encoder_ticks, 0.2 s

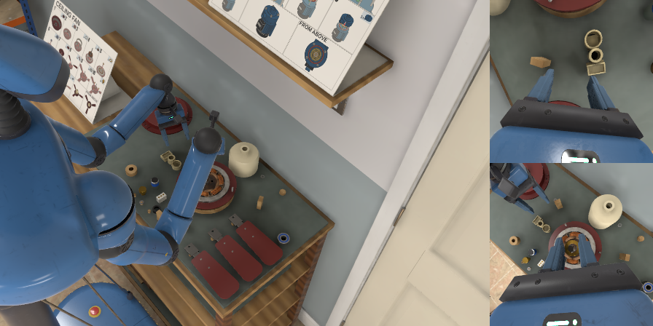R joints -21 21 113 16 -104 159, 553 25 1019, 36 42 -83, 76 -65 1, 29. L joints 9 25 84 17 -109 64, 580 236 869, 3 -27 -96, -92 36 -13, 65. Torso joints 666. Base. Camera -131 -797 2284, 45 44 -78, 75 -66 6
1814,2292,3339,2228,865,3857,29,2154,2332,3000,2239,813,2774,65,666,0,0,2048

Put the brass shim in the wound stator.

1805,2280,3340,2225,877,3861,21,2153,2332,2999,2239,813,2774,65,666,0,0,2048
